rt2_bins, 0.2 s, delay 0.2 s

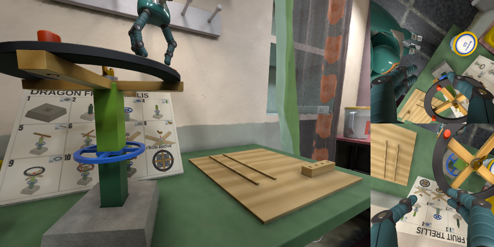R 528 -249 372, 0 1 -100, -4 100 1, 59, tips 0 -39 146, 12 37 147, -12 38 147. L 322 34 371, 1 -1 -100, 98 21 1, 59, tips 0 39 145, 12 -38 146, -12 -38 146. Base. Head -40 6. Camera 178 -59 229, 76 -64 -10, -64 -76 0

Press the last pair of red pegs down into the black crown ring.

0 126 121 130 128 128 128 133 128 128 128 128 128 128 128 128 128 126 135 129 128 128 128 133 128 128 128 128 128 128 128 128 128 128 128 128 128 128
